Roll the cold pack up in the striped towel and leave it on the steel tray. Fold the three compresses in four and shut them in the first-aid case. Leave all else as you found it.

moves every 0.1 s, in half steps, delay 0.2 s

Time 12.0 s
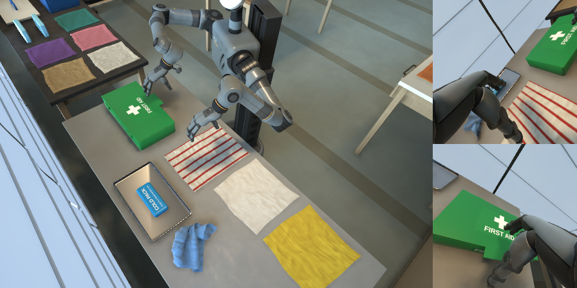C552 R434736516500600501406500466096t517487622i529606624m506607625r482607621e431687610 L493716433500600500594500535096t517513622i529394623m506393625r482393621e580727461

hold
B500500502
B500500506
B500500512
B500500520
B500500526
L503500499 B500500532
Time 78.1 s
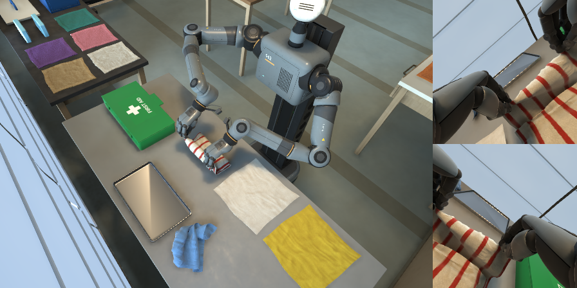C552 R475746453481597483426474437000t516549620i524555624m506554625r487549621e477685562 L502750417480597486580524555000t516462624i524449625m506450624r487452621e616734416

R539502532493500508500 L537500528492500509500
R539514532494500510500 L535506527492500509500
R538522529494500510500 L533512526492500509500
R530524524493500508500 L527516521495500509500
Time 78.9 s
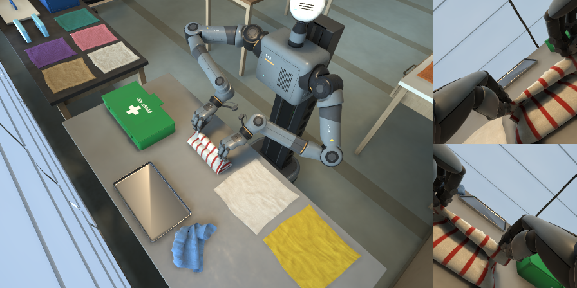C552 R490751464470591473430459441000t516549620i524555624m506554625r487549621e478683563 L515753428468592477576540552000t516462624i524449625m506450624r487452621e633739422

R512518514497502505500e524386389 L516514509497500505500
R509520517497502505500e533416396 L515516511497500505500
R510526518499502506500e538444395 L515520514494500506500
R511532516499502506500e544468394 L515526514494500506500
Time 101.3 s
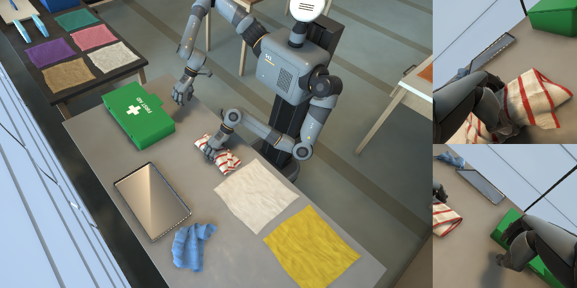C552 R468739501500600500428500431030t516524623i526570624m506570625r485570621e499653597 L505770445500600500572500569071t517504623i527416625m506416625r484417621e606748436

Lt500497501i500505500m500506500r500505500
Lt500497501i500505500r500505500
Lt500497501m500506500r500505500
Lt500497501i500505500m500506499r500505500
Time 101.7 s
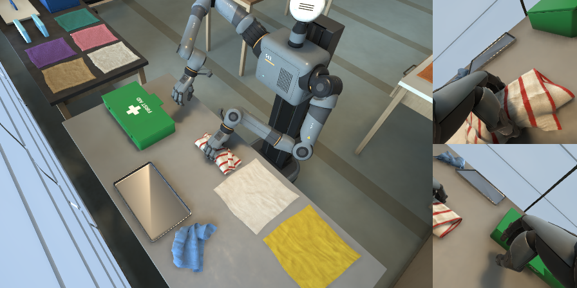C552 R468739501500600500428500431030t516524623i526570624m506570625r485570621e499653597 L505770445500600500572500569071t517507623i527419625m506419625r484420621e606748436

Li500505500m500507499r500505500
Li500505500m500502499r500506500
Lt500495501i499505500
Li499506499r501506499
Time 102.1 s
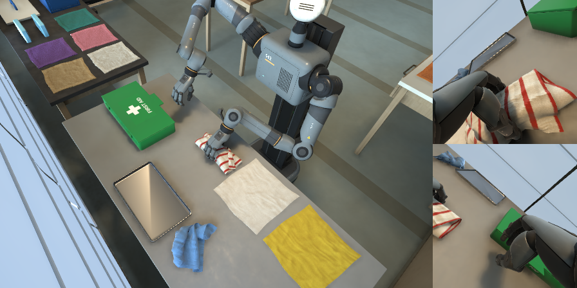C552 R468739501500600500428500431030t516524623i526570624m506570625r485570621e499653597 L505770445500600500572500569072t517510622i526422625m506422625r485422622e606748436

Lr500501499
Lt500487503i500505499m500503499r500502499
Lt500476504i499510499m500505499r500503499
Lt500466503i499516497m500508498r500504499
Lt500466502
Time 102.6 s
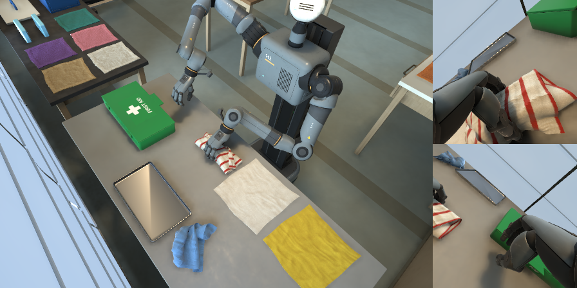C552 R468739501500600500428500431030t516524623i526570624m506570625r485570621e499653597 L505770445500600500572500569071t517510622i526422625m506422625r485423621e606748436

Lr500504499
hold
Lr500504499
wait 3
Lr500504500
hold
hold
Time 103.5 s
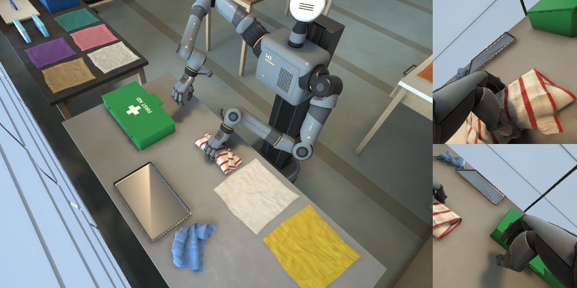C552 R468739501500600500428500431030t516524623i526570624m506570625r485570621e499653597 L505770446500600500572499569070t517508623i526421625m506421625r485422621e606748436

hold
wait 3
L498488499
L498476499
L497462498t501468502e487490490
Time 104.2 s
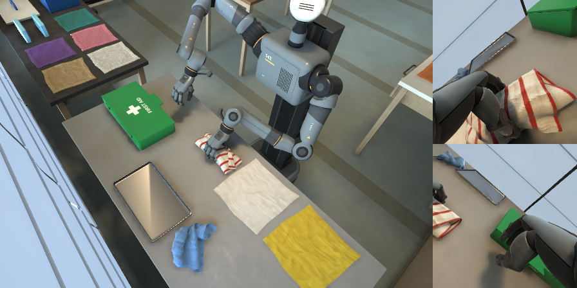C552 R468739501500600500428500431030t516524623i526570624m506570625r485570621e499653597 L505769445501600500572499569070t517507623i527421625m506421625r485421621e605748436

L495454497
L487456490499502502500
L480462483
L470468473
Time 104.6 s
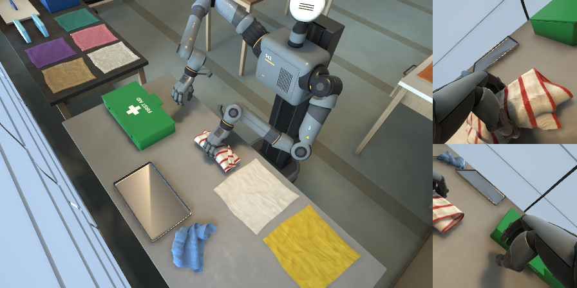C552 R468739501500600500428500431030t516524623i526570624m506570625r485570621e499652597 L503760444499600500573500569070t517507623i527420625m506421625r485421621e602746434

L464476467500502500500
L467484469
L475488476
L485492486
